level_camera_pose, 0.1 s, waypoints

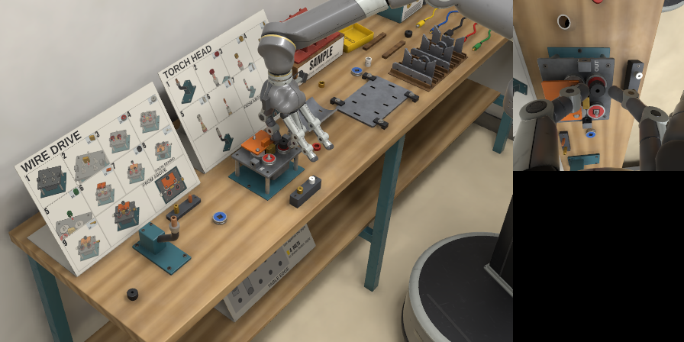R 75 1236 1477, 7 99 -7, 74 -10 -67, 28, tips 0 -26 176, 30 124 157, 0 25 178, -30 123 159. Base. Camera 2221, 0 68 74, 100 0 0
R519809619507599493574490433028t500500500i500500500m500500500r500500500 B500500500

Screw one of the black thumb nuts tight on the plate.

R519809619507599493573490432022t500505500i500499501m500494500r500502498
